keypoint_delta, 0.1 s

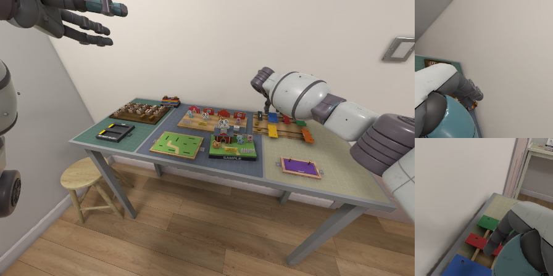R 369 398 743, 6 92 39, 99 -1 -13, 36, tips 22 19 153, 22 97 154, 9 54 93. L -227 8 444, 72 21 67, 69 -33 -64, 119, tips 21 14 152, 30 -130 154, 6 -130 154. Base. Camera 454, 0 62 79, 100 0 0

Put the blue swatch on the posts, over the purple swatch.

R496507508511497512508498498t500500500i500500500m500500500 L500500500500500499500500499 B500500500
